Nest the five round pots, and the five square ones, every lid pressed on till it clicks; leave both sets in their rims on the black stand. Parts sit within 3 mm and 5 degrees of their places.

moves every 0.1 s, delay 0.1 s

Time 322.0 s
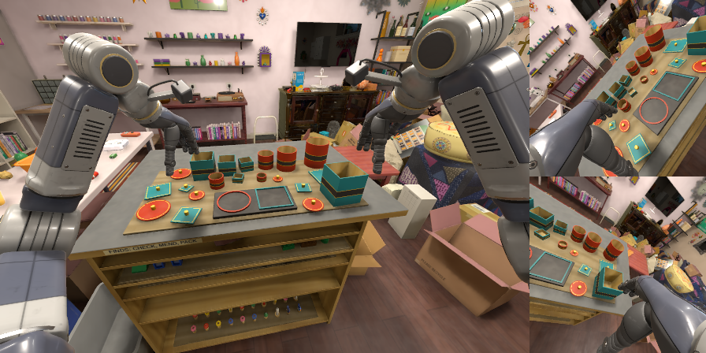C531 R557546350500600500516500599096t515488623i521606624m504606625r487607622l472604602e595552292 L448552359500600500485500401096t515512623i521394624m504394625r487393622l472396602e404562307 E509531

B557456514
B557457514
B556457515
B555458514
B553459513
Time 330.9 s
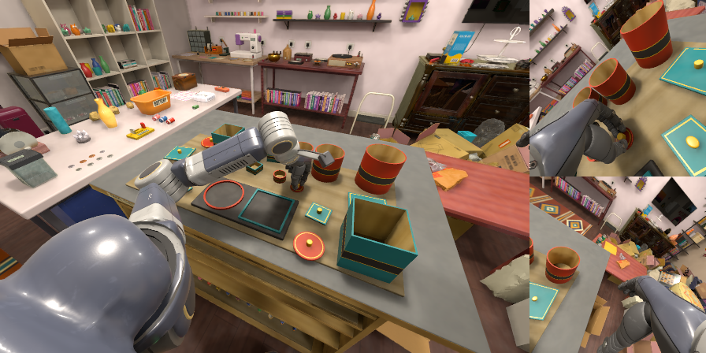C540 R606542313500600500558500582096t515488623i521606624m504606625r487607622l472604602e613548244 L524598360500600500444500417008t515468624i524445625m506446626r490460566l479461559e437578337 E536540

Lt500498500i500501500m500501500
Lt500493499m499504499r500500499
Lt501488497i499502499m500506498r500500497l500500498
L499499499t501490497m500504498
L499498499i499504499m500505498r500500497l501500497
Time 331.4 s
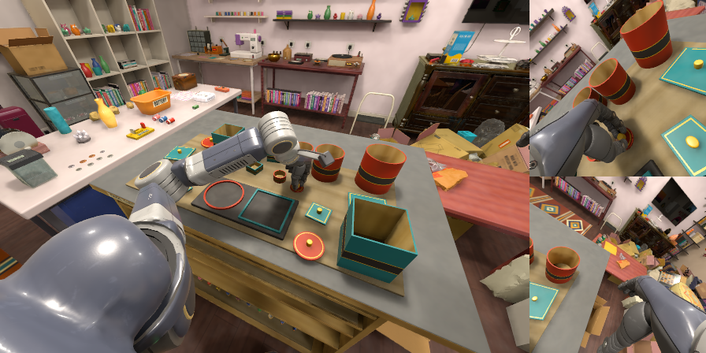C540 R606542313500600500558500582096t515488623i521606624m504606625r487607622l472604602e613548244 L524598360500600500444500417006t516467624i524446625m506446626r490460565l479461558e437578337 E536540

L499496500t500492498i499504498r500500497
L498491501t499492498l501499497
L495484503r500500497e500488502
L489476508501499500500e494485501
L482471512r500499497l500500498e491485499
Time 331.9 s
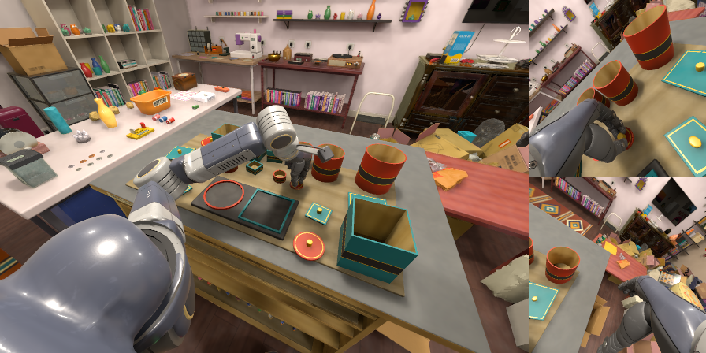C540 R606542313500600500558500582096t515488623i521606624m504606625r487607622l472604602e613548244 L522593361500600500444500417005t516467624i523447625m506447626r490460560l479460554e435574337 E536540

L478472516e488488497
L477477517
L481488514r500499498l500499499
L487499510
L493508504
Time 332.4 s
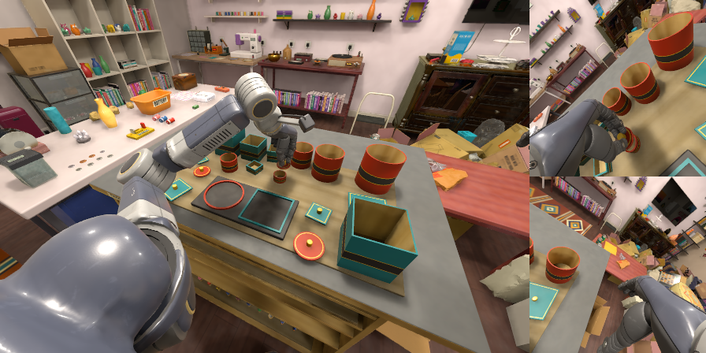C540 R606542313500600500558500582096t515488623i521606624m504606625r487607622l472604602e613548244 L511582370500600500444500417005t516467624i523447625m506447626r490459557l479459552e430571335 E536540

L498512500500500500500r499499499l500499499
L500510499
L500506499
L500503499
L500501499
